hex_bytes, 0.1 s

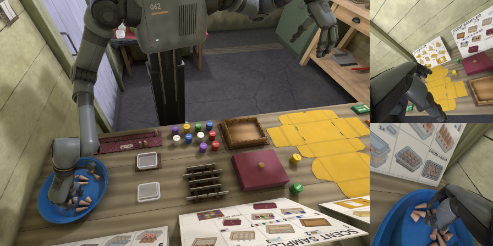R -408 684 183, 2 100 1, -42 2 -91, 9, tips 17 29 123, 25 64 125, 6 43 74, -13 40 67. L 442 325 615, 1 100 -1, -50 1 86, 96, tips 17 13 122, 29 -106 123, 6 -107 125, -18 -107 121. Base. Camera 1551, 0 78 62, 100 1 0

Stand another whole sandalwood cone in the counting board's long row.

8017FF808800800800EA9800800800800800800800800800800800800800800800800800800000800800800800800800800800800800800800800800800
